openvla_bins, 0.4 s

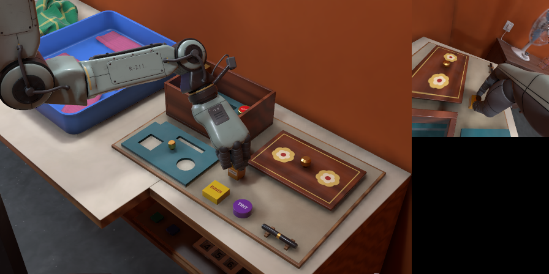R 70 53 1242, 15 71 69, 48 56 -68, 6, tips 19 37 149, 21 71 151, 8 53 89, -13 48 79. Camera 891, 0 -77 -64

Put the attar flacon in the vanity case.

128 114 116 128 128 128 0 129 134 126 129 122 126 128 128 123 128 128 125
